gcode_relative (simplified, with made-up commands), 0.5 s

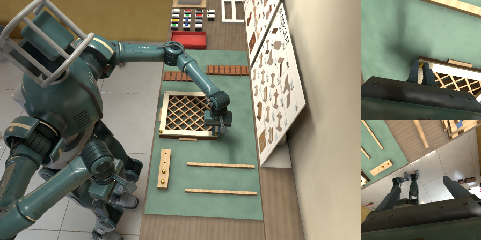R 359 -298 1188, 0 0 -100, 0 -100 0, 110. L 560 201 912, 0 0 -100, -97 -24 0, 13. Base. Camera 682 -624 2057, -20 58 -79, 95 30 -2

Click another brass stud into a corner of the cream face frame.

T2 G91 G1 X-0.1 Y1.0 Z-4.7 A0.0 B0.0 C0.0 S0.0
